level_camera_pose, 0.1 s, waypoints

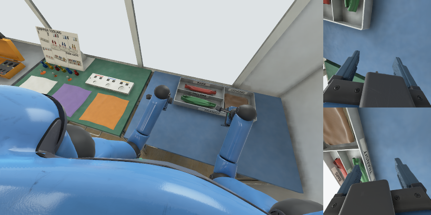R 389 676 327, 11 93 34, -27 36 -89, 79. L 27 676 437, 11 93 34, -27 36 -89, 79. Base. Camera 805, 0 86 51, 100 0 0
R597669332511593534473536411079 L507669359511593534473536411079 B500500500

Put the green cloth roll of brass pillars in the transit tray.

R596668322510594532473534410087 L497668352510594533473534410087 B499501500
